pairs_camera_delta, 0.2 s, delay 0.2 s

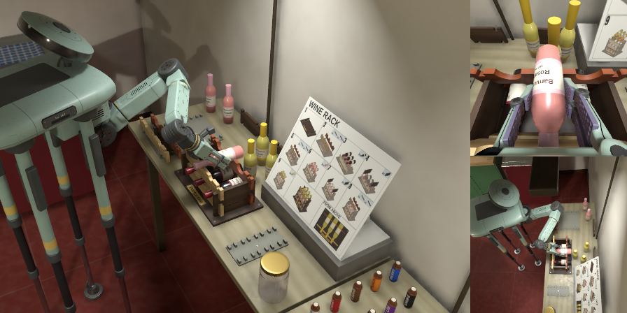R -55 7 1795, 60 36 71, 49 53 -69, 49. Base. Camera 1238, 1 -80 -60

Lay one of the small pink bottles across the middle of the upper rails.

position x=-1 y=+5 z=+3 rotation rx=+0.1 ry=+0.1 rz=+0.0 grip=-11
